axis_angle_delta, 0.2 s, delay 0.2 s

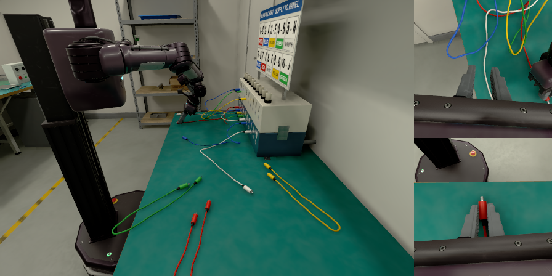R 390 131 17, -56 14 -82, 25 97 0, 12. L 520 256 139, 45 -35 -82, -62 -79 0, 23. Base. Camera 189 -916 449, 29 84 -46, 94 -34 -2

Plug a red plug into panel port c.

right position: 0.1 0.0 1.6; rotation: -0.09 0.06 -0.99 1.0; gripper: 0.0
base: 0.0 0.0 0.0
